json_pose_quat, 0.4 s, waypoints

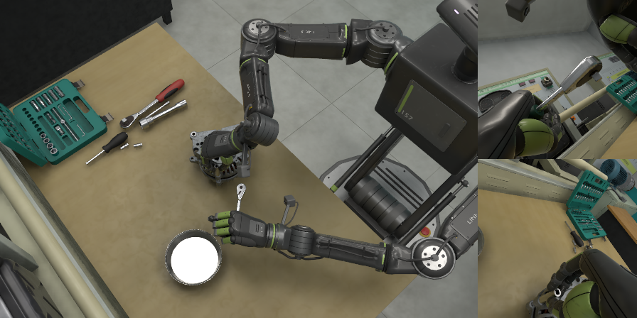R 547 -284 896, 2 0 -100, 61 -79 1, 5, tips 15 37 123, 24 57 125, 6 56 124, -10 40 63, -21 40 57. L 664 -165 904, 63 -63 -46, -30 35 -89, 0, tips 24 -67 106, 21 -45 62, 6 -40 64, -10 -39 62, -18 -34 50. Camera 855 181 1968, -30 -37 -88, -76 65 -1
{"right": {"position": [0.547, -0.284, 0.896], "rotation": [0.002, 0.946, 0.323, 0.010], "gripper": 0.005, "thumb": [0.015, 0.037, 0.123], "index": [0.024, 0.057, 0.125], "middle": [0.006, 0.056, 0.124], "ring": [-0.010, 0.040, 0.063], "little": [-0.021, 0.040, 0.057]}, "left": {"position": [0.664, -0.165, 0.904], "rotation": [0.206, -0.312, 0.795, -0.478], "gripper": 0.000, "thumb": [0.024, -0.067, 0.106], "index": [0.021, -0.045, 0.062], "middle": [0.006, -0.040, 0.064], "ring": [-0.010, -0.039, 0.062], "little": [-0.018, -0.034, 0.050]}}

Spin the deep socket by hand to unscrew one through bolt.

{"right": {"position": [0.546, -0.285, 0.897], "rotation": [0.006, 0.732, 0.681, 0.007], "gripper": 0.000, "thumb": [0.016, 0.043, 0.121], "index": [0.023, 0.053, 0.124], "middle": [0.006, 0.055, 0.124], "ring": [-0.010, 0.040, 0.060], "little": [-0.021, 0.040, 0.054]}, "left": {"position": [0.664, -0.166, 0.905], "rotation": [0.205, -0.312, 0.795, -0.477], "thumb": [0.026, -0.084, 0.090], "index": [0.020, -0.040, 0.060], "ring": [-0.011, -0.041, 0.058], "little": [-0.016, -0.036, 0.049]}}
